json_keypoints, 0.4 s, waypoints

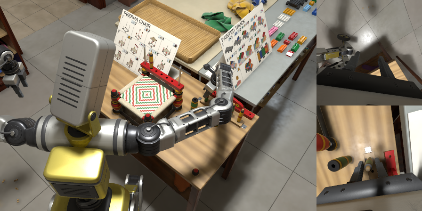R 515 -479 795, 16 20 -97, 80 -61 0, 34. L 349 379 942, 0 0 -100, 100 6 0, 54. Base. Camera -456 -288 1899, 62 4 -78, 7 -100 0
{"right": {"points": [496.2, -503.1, 911.4, 493.7, -462.9, 795.2, 536.4, -495.4, 795.5]}, "left": {"points": [348.5, 379.9, 1062.4, 386.1, 381.5, 942.6, 312.1, 377.4, 942.3]}, "base": [0.0, 0.0, 0.000]}

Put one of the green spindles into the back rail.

{"right": {"points": [495.9, -504.2, 911.4, 506.9, -473.3, 795.6, 522.9, -485.3, 795.6]}, "left": {"points": [348.5, 380.2, 1062.4, 386.1, 382.0, 942.6, 312.1, 377.4, 942.3]}, "base": [0.0, 0.0, 0.001]}
